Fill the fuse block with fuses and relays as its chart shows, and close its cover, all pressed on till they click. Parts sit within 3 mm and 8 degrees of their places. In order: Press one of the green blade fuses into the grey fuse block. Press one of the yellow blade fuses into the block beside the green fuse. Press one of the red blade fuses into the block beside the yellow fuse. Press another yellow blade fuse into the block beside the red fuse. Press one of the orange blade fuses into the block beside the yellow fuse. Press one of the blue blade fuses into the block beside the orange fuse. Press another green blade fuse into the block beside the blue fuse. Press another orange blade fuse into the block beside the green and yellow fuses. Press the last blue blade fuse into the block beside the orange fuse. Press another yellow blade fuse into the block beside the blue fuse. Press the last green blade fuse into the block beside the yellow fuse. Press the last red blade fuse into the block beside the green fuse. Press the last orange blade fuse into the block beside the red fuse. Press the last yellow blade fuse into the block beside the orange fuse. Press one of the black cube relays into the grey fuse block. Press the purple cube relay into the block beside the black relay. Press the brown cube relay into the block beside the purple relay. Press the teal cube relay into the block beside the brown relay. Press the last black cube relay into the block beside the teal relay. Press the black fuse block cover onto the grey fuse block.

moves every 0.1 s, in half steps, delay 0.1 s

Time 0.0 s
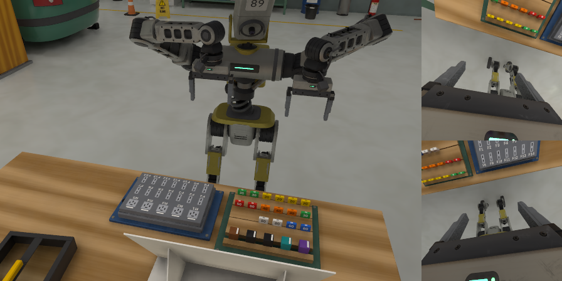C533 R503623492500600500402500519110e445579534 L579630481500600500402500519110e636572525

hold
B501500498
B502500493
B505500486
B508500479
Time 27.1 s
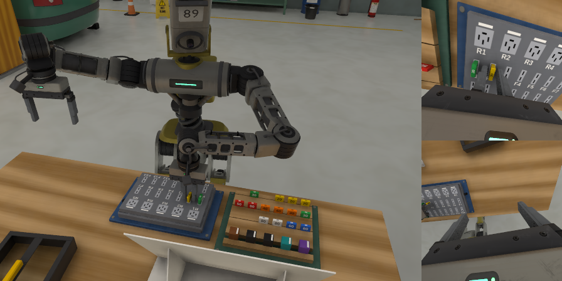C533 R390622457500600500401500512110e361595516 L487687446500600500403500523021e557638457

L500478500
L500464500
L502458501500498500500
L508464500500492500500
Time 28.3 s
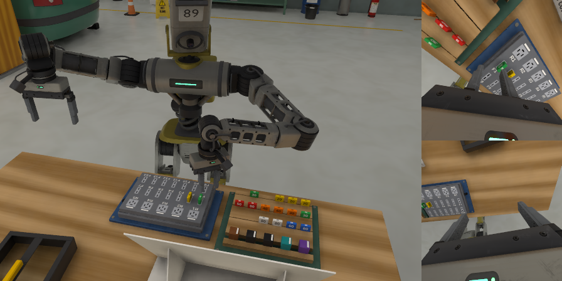C533 R390622456500600500401500512110e361595516 L504676446500600500410499457037e573633463

L569500500500422500500
L565504501502428501500
L556508500502436499500
L546518499501450498500
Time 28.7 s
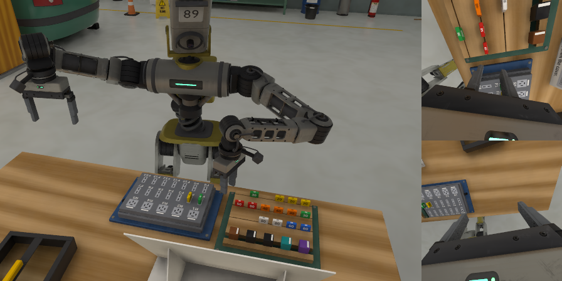C533 R390622456500600500401500512110e361596516 L519676446499600500447499415037e586633471

L534528500500462500500
L521540500500476500500
L513544500500486500500
L506530500
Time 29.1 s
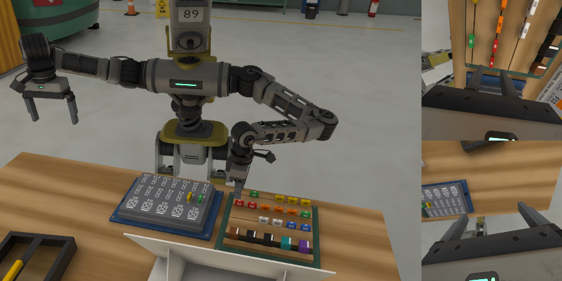C533 R390622456500600500401500512110e361596516 L526682446500600500475500403037e591635477

hold
L500502500
hold
L500502500
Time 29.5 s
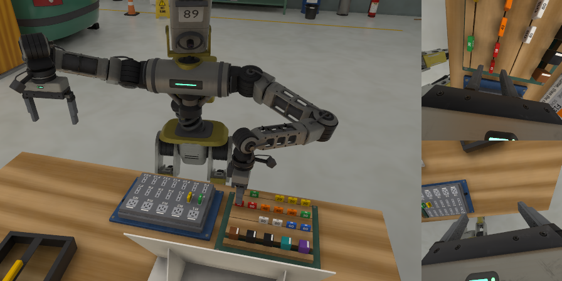C533 R390622456500600500401500512110e361596516 L527686446500600500477500403037e592636478

L498516499
L498534499
L500536500
L500528500500500500463
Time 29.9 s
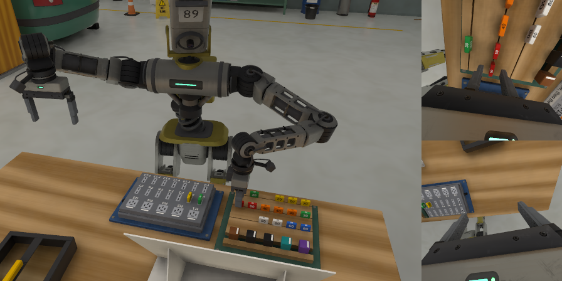C533 R390622456500600500401500512110e361596516 L527691446500600500477500403037e591637478

L500514500
hold
hold
L500498500
L500488500
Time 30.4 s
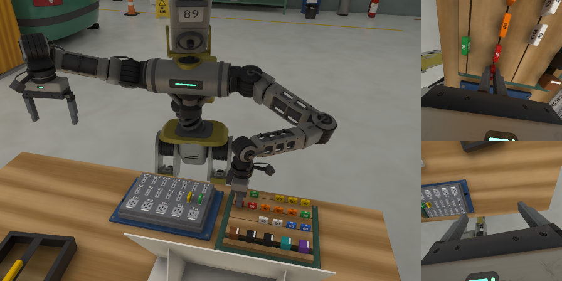C533 R390622456500600500401500512110e361596516 L527693446500600500477500403008e591639479

L500472500
L500452500e502476494
L498440499
L492440500500508500500
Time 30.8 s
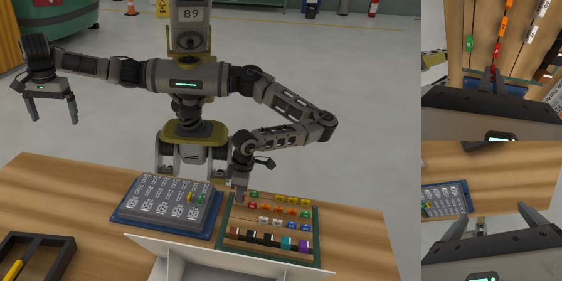C533 R390622456500600500401500512110e361595516 L527686446500600500477500403008e592636478

L480446503501518498500
L462456501501534498500
L445470502500550500500
L430482502500564500500
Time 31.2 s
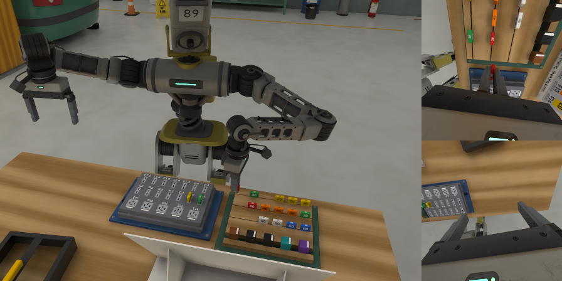C533 R390622457500600500401500512110e361595516 L521675447500600500459500409008e588633474

L420492503500574500500
L413498503500578500500
L413500505500580500500
L413500505500580500500e422496462
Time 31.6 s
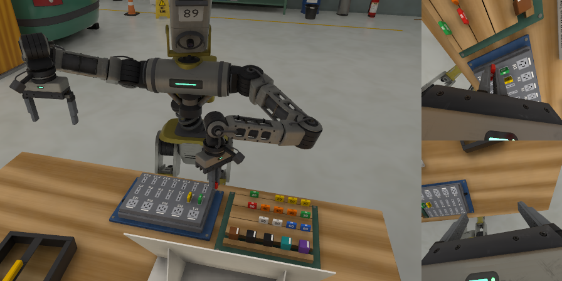C533 R390622456500600500401500512110e361595516 L504673447500600500418500443008e574633464

L415500504499578502500e426488468
L422502502499572502500e428492474
L430506502499564502500
L445516502500550500500
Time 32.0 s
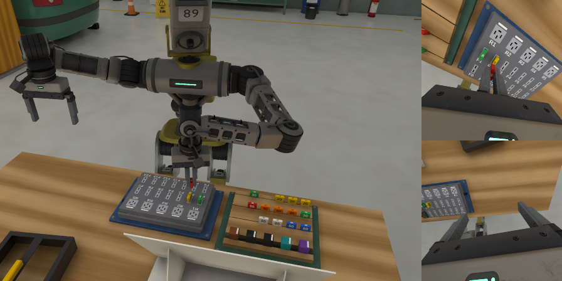C533 R390623456500600500401500512110e361595516 L486674448500600500400500496008e558632456

L460526503500538500500
L474538503499524502500
L485544502499514502500
L494530500
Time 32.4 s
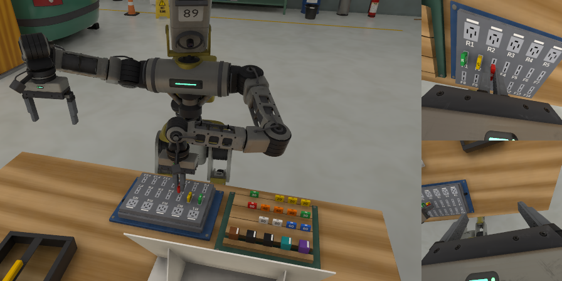C533 R390622456500600500401500512110e361595516 L478680448500600500402500521008e550634455

L498510499500502500500
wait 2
L500500500
hold
L500504500
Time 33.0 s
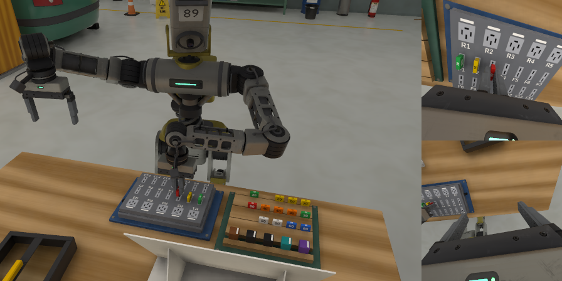C533 R390622456500600500401500512110e361595516 L478683448500600500403500522008e549636455

L500508500
L500510500
L500510500
L500512500
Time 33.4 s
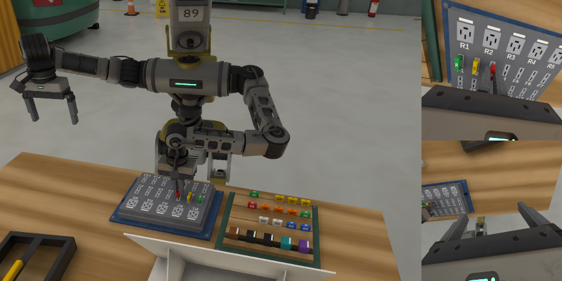C533 R390622456500600500401500512110e361595516 L478684448500600500403500522008e549637455

L500512500
L500514500
L500518500
L500518500
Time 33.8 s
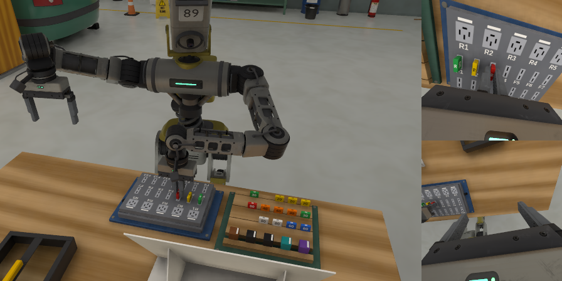C533 R390622457500600500401500512110e361595516 L478686448500600500403500523008e549638456

L500520500
L500524500
L500524500
L500520500
